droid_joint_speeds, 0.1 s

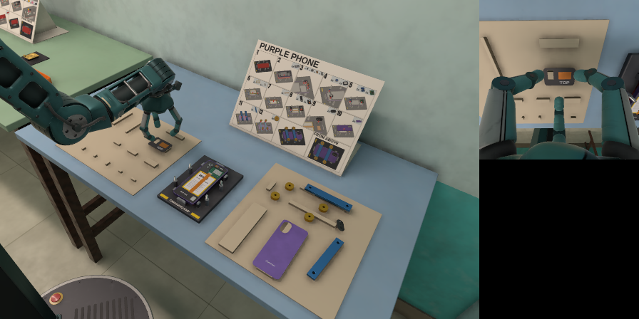R joints -38 19 76 35 -76 116, 391 318 59, 0 0 -100, 15 -99 0, 56, tips 0 -36 153, 32 18 152, -32 18 152. Torso joints 805. Base. Camera 354 -531 719, 25 69 -68, 96 -29 6

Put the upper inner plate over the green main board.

[-0.01, 0.02, 0.00, -0.03, -0.04, 0.03, 0.62, 0.000, 0.000, 0.000, 0.000, 0.000, 0.000, 0.000, 0.000, 0.000, 0.000, 0.000, 0.000, 0.00]
